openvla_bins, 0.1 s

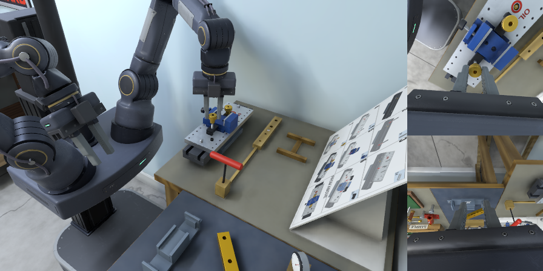R -218 40 583, 43 83 35, 44 -53 72, 30. L 26 -62 782, -1 80 60, 100 3 -1, 23. Base. Camera 547, 2 -80 -60

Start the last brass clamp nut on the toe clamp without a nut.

128 128 128 128 128 128 70 128 129 129 127 128 128 0 128 128 128
